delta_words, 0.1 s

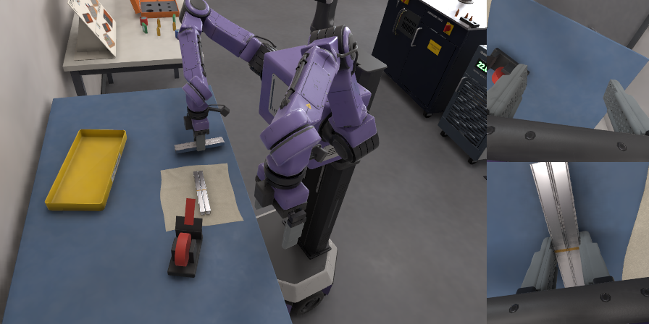R -110 817 963, 0 100 0, 32 0 -95, 30. L 91 562 439, 0 100 0, 47 0 -88, 94. Base. Camera 844, 4 68 73, 100 -5 0

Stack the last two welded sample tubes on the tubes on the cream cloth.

R right 5 up 27 near 40 ccw 14 close 30 L right 1 B500500500
